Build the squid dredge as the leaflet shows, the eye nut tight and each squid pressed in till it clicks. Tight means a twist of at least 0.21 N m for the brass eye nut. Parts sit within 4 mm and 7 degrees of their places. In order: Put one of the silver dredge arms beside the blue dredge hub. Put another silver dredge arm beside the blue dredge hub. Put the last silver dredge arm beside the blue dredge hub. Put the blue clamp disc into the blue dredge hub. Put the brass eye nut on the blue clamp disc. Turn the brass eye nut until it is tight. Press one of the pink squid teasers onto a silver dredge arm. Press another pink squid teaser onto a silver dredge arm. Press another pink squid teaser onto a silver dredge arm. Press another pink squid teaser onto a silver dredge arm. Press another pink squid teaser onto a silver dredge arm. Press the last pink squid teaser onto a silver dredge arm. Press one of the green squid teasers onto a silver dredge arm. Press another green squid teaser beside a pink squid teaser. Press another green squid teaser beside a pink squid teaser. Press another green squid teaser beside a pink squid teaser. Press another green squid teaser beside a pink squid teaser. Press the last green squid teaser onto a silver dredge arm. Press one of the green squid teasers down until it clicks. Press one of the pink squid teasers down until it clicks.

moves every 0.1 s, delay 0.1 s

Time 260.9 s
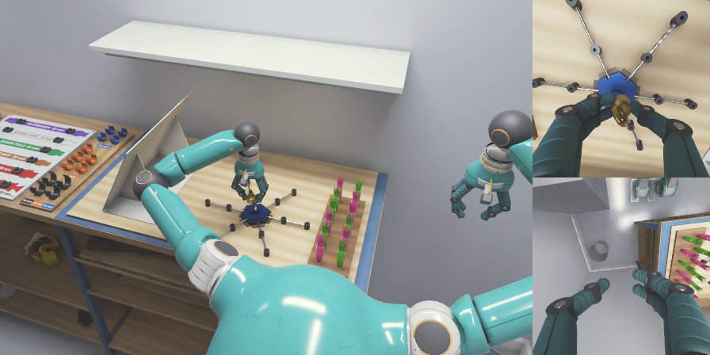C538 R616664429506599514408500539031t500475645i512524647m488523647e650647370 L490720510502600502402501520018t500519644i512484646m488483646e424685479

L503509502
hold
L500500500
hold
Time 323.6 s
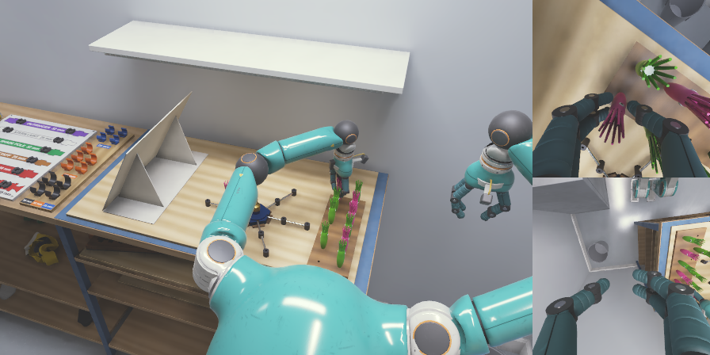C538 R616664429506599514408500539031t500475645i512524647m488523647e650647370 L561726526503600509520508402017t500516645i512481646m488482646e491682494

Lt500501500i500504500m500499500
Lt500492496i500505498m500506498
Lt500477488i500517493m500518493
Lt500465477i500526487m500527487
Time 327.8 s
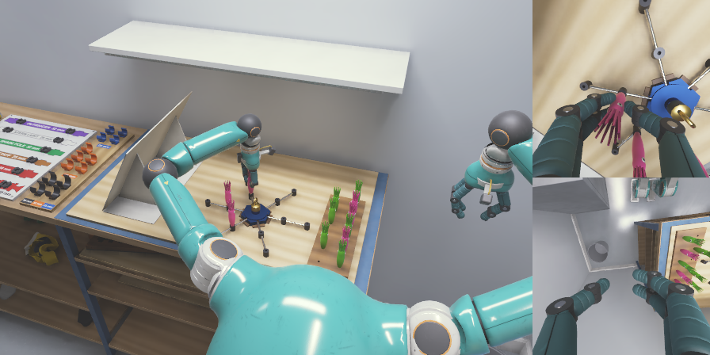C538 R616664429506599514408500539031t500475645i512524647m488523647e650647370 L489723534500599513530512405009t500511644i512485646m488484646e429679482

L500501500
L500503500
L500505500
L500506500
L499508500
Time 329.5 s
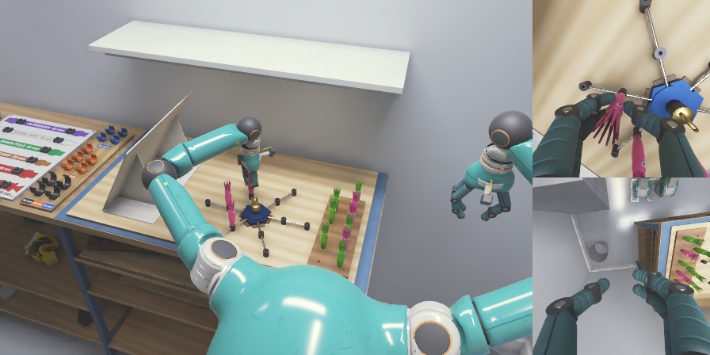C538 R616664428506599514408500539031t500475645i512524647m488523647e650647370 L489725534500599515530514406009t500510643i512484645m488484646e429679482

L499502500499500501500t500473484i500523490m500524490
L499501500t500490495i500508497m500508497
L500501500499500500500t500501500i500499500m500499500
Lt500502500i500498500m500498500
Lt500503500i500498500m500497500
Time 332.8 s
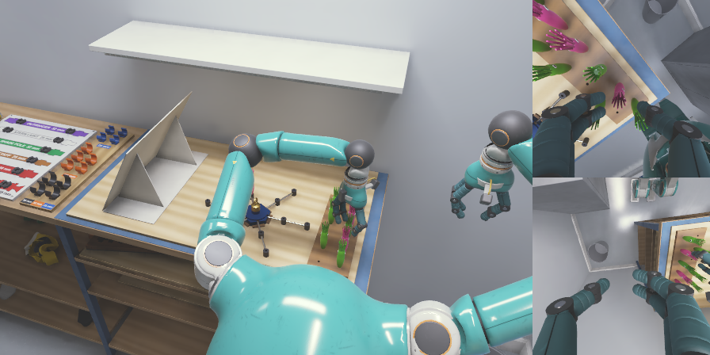C538 R616664429506599514408500539031t500475645i512524647m488523647e650647370 L558711468499600500545500411043t500531645i512471646m488471646e487665490

hold
hold
L500507500t500496500i500503500m500503500
L499515501i500504500m500504500
L499524501t500496500
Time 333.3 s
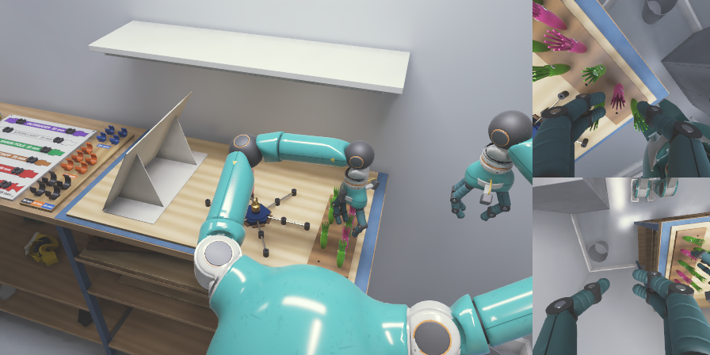C538 R616664429506599514408500539031t500475645i512524647m488523647e650647370 L558712468500600500545500411042t500530645i512471646m488471646e487665491

L500529500501500499500t500496500i500504500m500504500
L500527499t500496500i500504500m500504500
L500520499t500496500m500504500
L499511500t500496500i500504500m500504500
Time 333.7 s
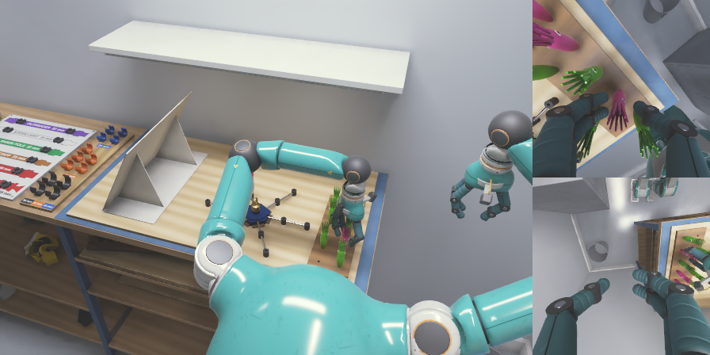C538 R616664429506599514408500539031t500475645i512524647m488523647e650647370 L558723468500600500545500411032t500525645i512476646m488476646e487671492

Lt500496500i500504500m500504500
Lt500496500m500504500
Lt500496500i500504500m500504500
Lt500496500i500504500m500504500
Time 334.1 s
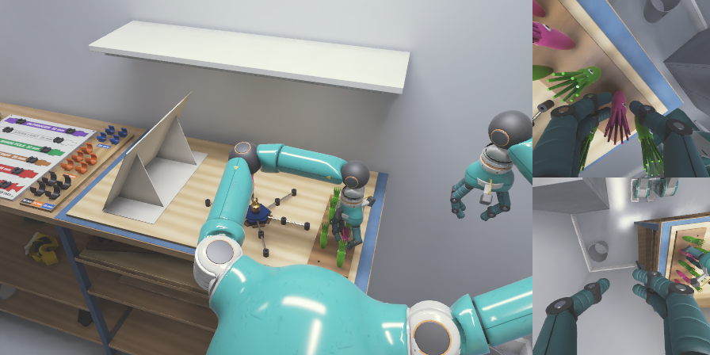C538 R616664429506599514408500539031t500475645i512524647m488523647e650647370 L557726468501600500545500411022t500519645i512480646m488481646e486673493

Lt500496500m500504500
Lt500496500i500504500m500504500
Lt500496500i500504500m500504500
Lt500501500i500501500m500499500
Lt500485493i500510496m500511496
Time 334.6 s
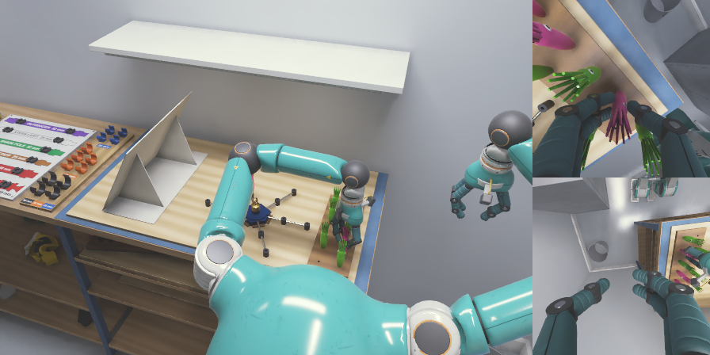C538 R616664429506599514408500539031t500475645i512524647m488523647e650647370 L557726468501600500545500411014t500516646i512484646m488485647e486673493

Lt500471483i500521490m500522489
Lt500462474i500530484m500531484
hold
Lt500466476i500530484m500530484
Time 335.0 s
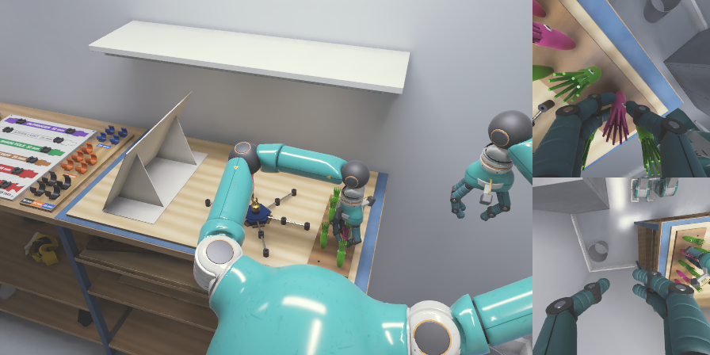C538 R616664429506599514408500539031t500475645i512524647m488523647e650647370 L557726468501600500545500411010t500512644i512485646m488486646e486673493

Lt500466477
hold
hold
L501490500
L500478499
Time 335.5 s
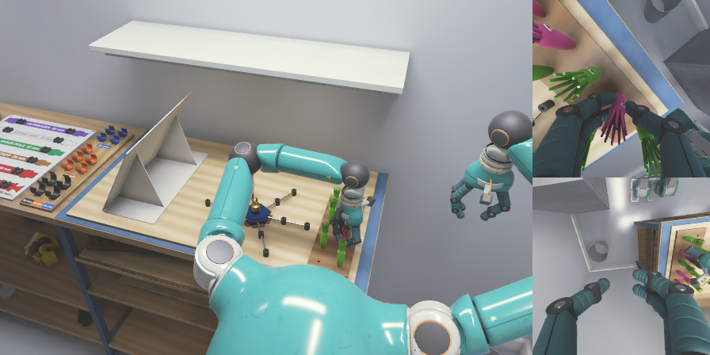C538 R616664429506599514408500539031t500475645i512524647m488523647e650647370 L557725468500600500545500411009t500512643i512485646m488486646e486673493

L498467498
L492460496500499500500e493476494
L475463492500498501500
L457471490501497501500
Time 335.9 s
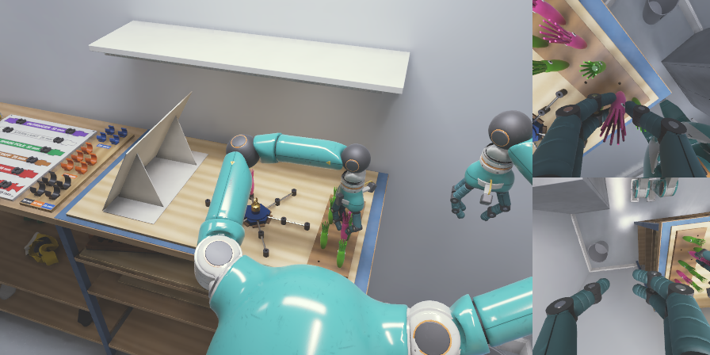C538 R616664429506599514408500539031t500475645i512524647m488523647e650647370 L555710467501600500546500411009t500512643i512485646m488486646e485665491

L446486500501497501500
L441499512501497501500
L441508522501497501500e437508495
L444511527501498502500e437509490
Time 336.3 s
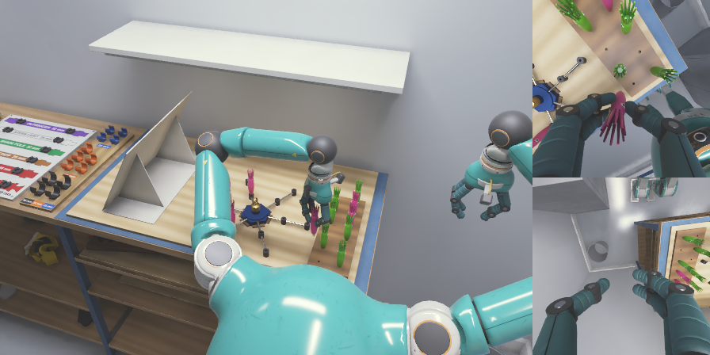C538 R616664429505599514408499538031t500475645i512524647m488523647e650647370 L531706469500600503549502413009t500512643i512485646m488486646e465662490

L446512529501498502500e439511485
L448514530502498501500e443511480
L454514527502499501500
L461515523502499501500t500467478i500531483m500530483
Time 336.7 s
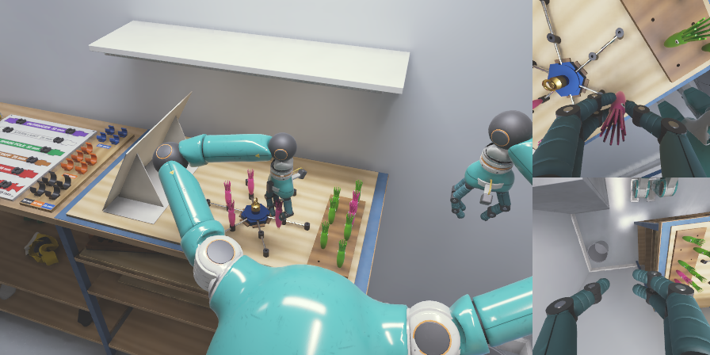C538 R616664429505599514408499538031t500475645i512524647m488523647e650647370 L508712481499600505552505415009t500512643i512485646m488486646e438667484

L474518515501499501500
L486518508
L495511503
L499504501
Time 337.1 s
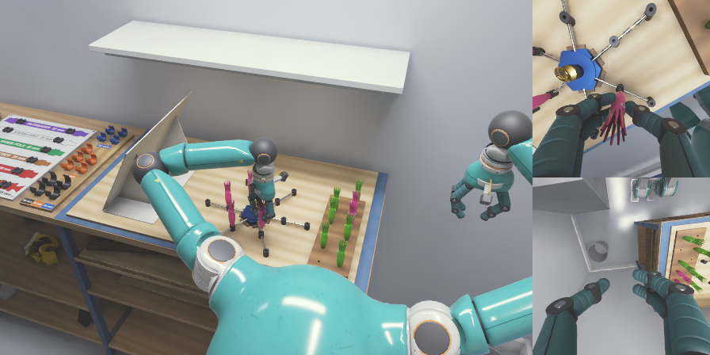C538 R616664429506599514408500539031t500475645i512524647m488523647e650647370 L498719487498600505553506415009t500512643i512485646m488486646e425670477

hold
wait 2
L500501500
L500503501
L499505501
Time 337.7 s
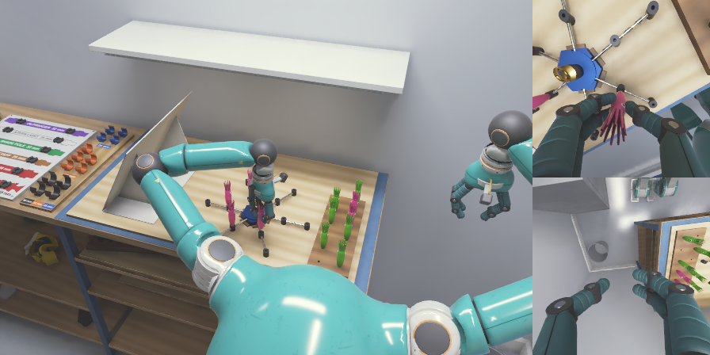C538 R616664429506599514408500539031t500475645i512524647m488523647e650647370 L498719487498600506553506415009t500512643i512485646m488486646e425670477

L500505501
L500505500
L500506500
L500505500
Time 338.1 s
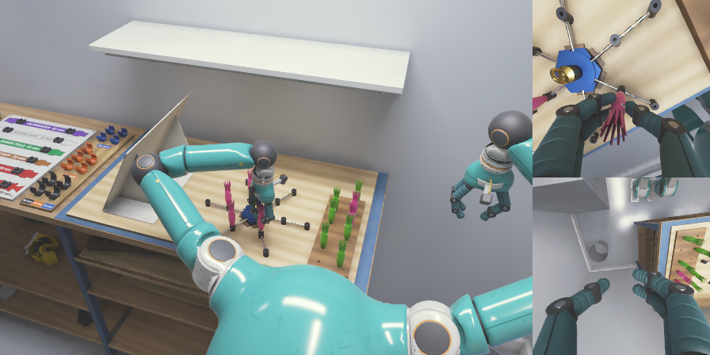C538 R616664429506599514408500539031t500475645i512524647m488523647e650647370 L498722488498600506553506415009t500512643i512485646m488486646e425671477

L500503500
hold
hold
hold
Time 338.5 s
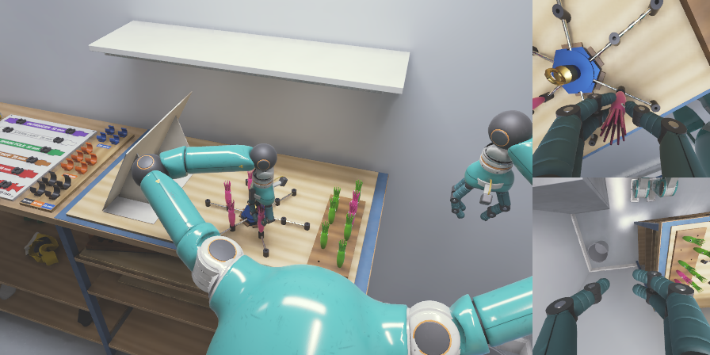C538 R616664429506599514408500539031t500475645i512524647m488523647e650647370 L497723488498600506553506415009t500512643i512485646m488486645e425672477

L500501500
L500504500t500467479m500531483
L500506500
L500506500
L499507500
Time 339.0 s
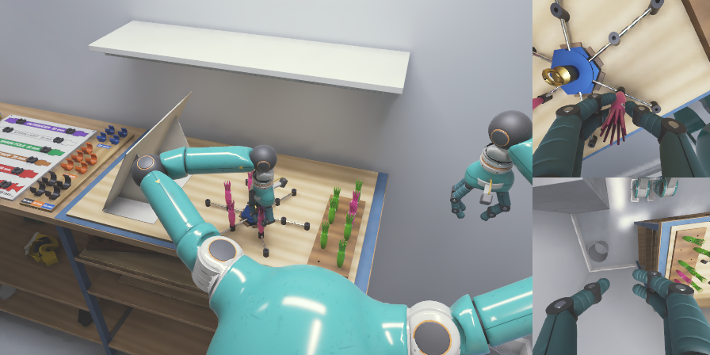C538 R616664429506599514408500539031t500475645i512524647m488523647e650647370 L498724488498600506553506415009t500512643i512485645m488486645e425672477

L499509500
L499511500499500500500
L500513500t500466477i500529485m500529485
L500515500
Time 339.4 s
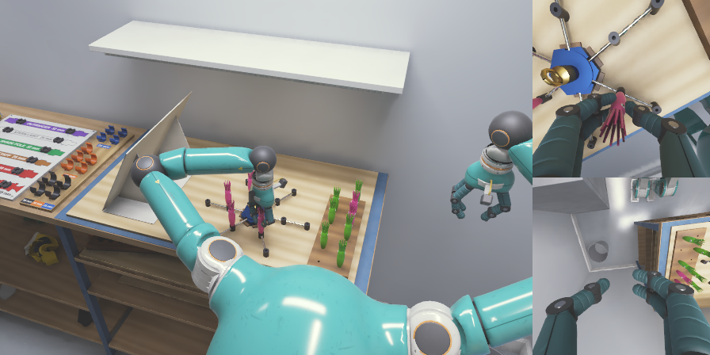C538 R616664428506599514408500539031t500475645i512524647m488523647e650647370 L497725488498600506553506415009t500512643i512485645m488486645e424672477

L500501501500500500500
L499500501499500500500
L500502501
hold
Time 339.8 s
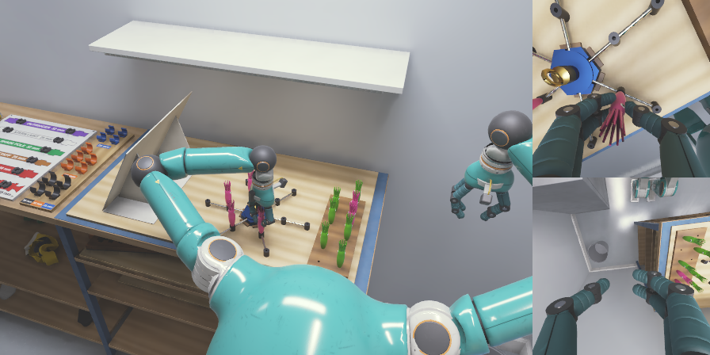C538 R616664429506599514408500539031t500475645i512524647m488523647e650647370 L498724488498600506553506415009t500511643i512485645m488486645e424672477

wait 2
Lt500468479i500528486m500528486
L500501500499500500500t500483492i500514495m500514495
L500500500t500501500i500500501m500500501
Lt500502500i500499500m500499500
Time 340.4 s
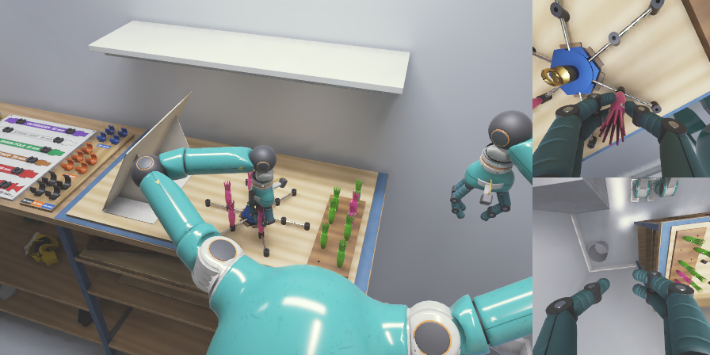C538 R616664429506599514408500539031t500475645i512524647m488523647e650647370 L497724488498600506553506415009t500512643i512485646m488486646e424672477

Lt500502500i500498500m500497500
Lt500502499i500497499m500497499
Lt500505500i500495500m500495500
Lt500508501i500495500m500495500
L500498500t500508502i500495501m500494501
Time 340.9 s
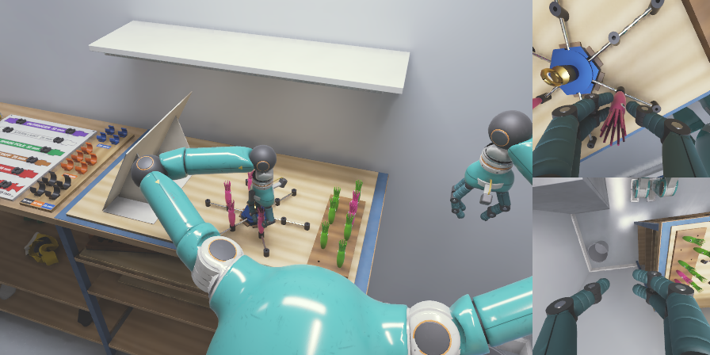C538 R616664429506599514408500539031t500475645i512524647m488523647e650647370 L497724488498600505553505415018t500516643i512481646m488482646e424672477

L500487500t500512502i500491501m500490501
L500474500
L500461500
L504454501
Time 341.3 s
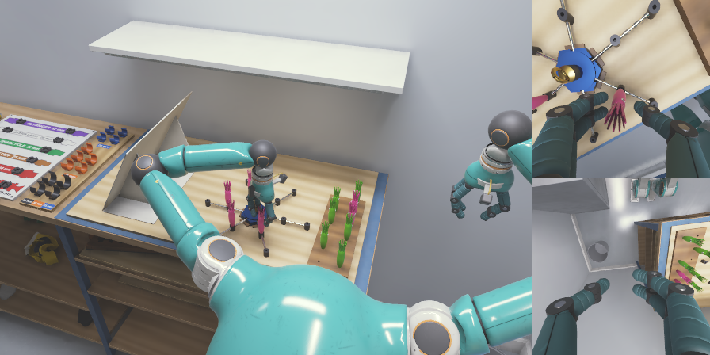C538 R616664429506599514408500539031t500475645i512524647m488523647e650647370 L497719488498600505553505415038t500528645i512473647m488473647e425671477

L524463502499501501500e530489517
L547479503499502501500t500501500e549491527
L560493505499502500500
L563500505499503500500
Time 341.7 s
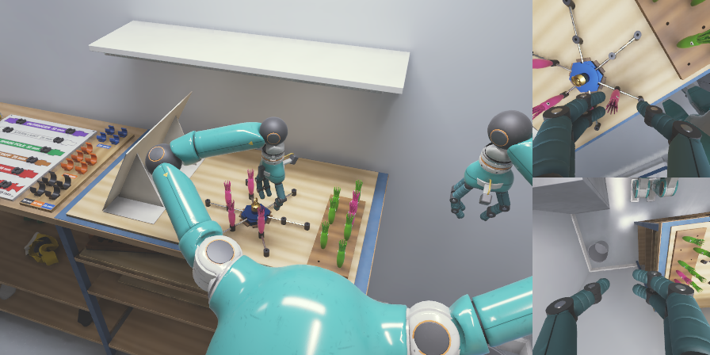C538 R616664429506599514408500539031t500475645i512524647m488523647e650647370 L508703488498600504551505414043t500530646i512470647m488470647e437666483

L564503504499503499500e559492515
L563504504499502499500e558489508
L563504504499502499500e558496505
L562507505499502499500e559502502
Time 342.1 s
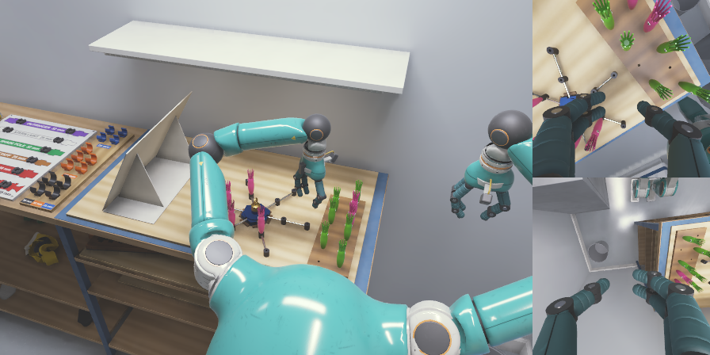C538 R616664429506599514408500539031t500475645i512524647m488523647e650647370 L535704490498600502548503412043t500531646i512470647m488470647e464664491

L556510507499502499500
L547511508500502499500
L534512508500502499500
L523512508
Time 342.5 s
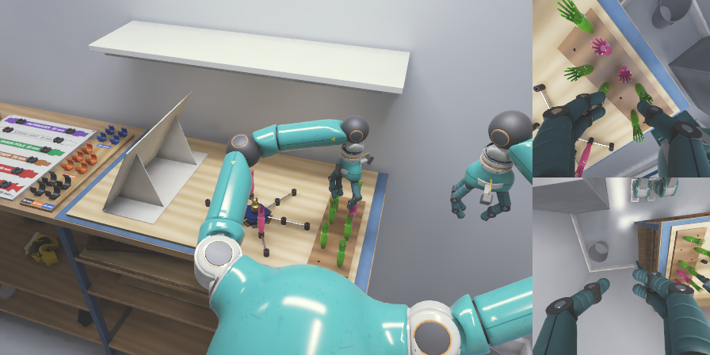C538 R616664429506599514408500539031t500475645i512524647m488523647e650647370 L560707493498600500546501411044t500531646i512470647m488470647e488665491

L512508505500501499500
hold
L500500500500500499500
hold
